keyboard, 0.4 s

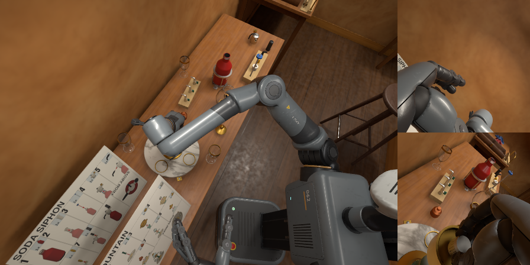R -32 760 379, 0 100 -1, 46 0 89, 17, tips 16 29 123, 25 65 124, 6 62 124, -14 43 56. L 64 516 24, -10 -7 99, 99 2 10, 96, tips 17 13 122, 29 -106 123, 6 -107 125, -18 -107 121. Base. Camera 1012, 9 90 44, 99 -10 0

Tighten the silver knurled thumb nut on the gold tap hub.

R> a1 r1 e36 x15 thumb 0 -1 1 index 0 1 0 middle 0 2 0
